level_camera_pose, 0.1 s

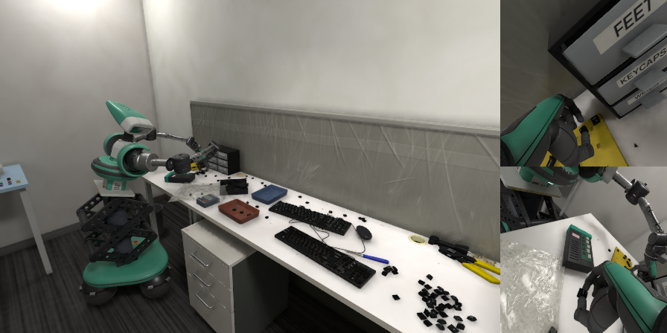R -332 617 1678, 0 100 1, -84 0 55, 4, tips 18 32 107, 18 58 108, 6 44 65, -10 42 57, -22 41 52. L -393 670 2053, 0 100 -1, -72 -1 -70, 9, tips 18 -29 107, 18 -64 108, 6 -44 74, -10 -40 66, -21 -39 60. Base. Camera 702, 0 33 95, 100 1 0
R417654669500600501416500555004t500500500i500500500m500500500r500500500l500500500 L402667763500600499428499430009t500500500i500500500m500500500r500500500l500500500 B500500500

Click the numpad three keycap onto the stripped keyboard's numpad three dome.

R417654669500600501416500555000t500503498i501496499l501499501 L407670762500600500429500430009i500499500r499500500
